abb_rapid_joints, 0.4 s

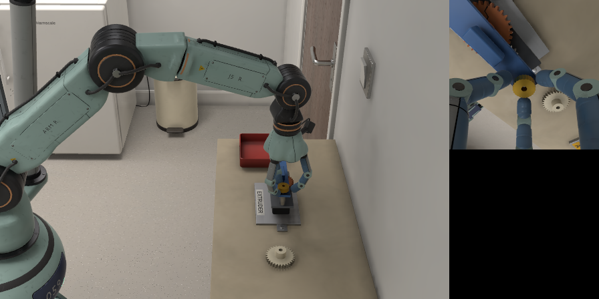R joints -22 32 69 -4 69 80, 537 217 104, 0 0 -100, 55 -84 0, 33, tips 0 -24 146, 21 12 146, -21 12 147. Torso joints 202. Base. Camera 657 -823 890, -20 81 -55, 97 24 0
MoveAbsJ [-22.0,31.7,69.3,-4.1,69.1,79.9], vmax, fine, tool0;
g_MoveTo 32.5;
Set_thumb [0.0,-24.2,146.3];
Set_index [21.0,12.1,146.4];
Set_middle [-21.1,12.3,146.5];
Set_torso [202.0];
Set_base [0.0,0.0,0.0];

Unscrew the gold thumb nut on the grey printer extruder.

MoveAbsJ [-22.1,31.8,69.2,-4.3,69.3,131.1], vmax, fine, tool0;
g_MoveTo 32.7;
Set_thumb [0.0,-24.3,146.3];
Set_index [21.1,12.0,146.3];
Set_middle [-20.9,12.5,146.4];
Set_base [-0.2,-0.2,0.0];
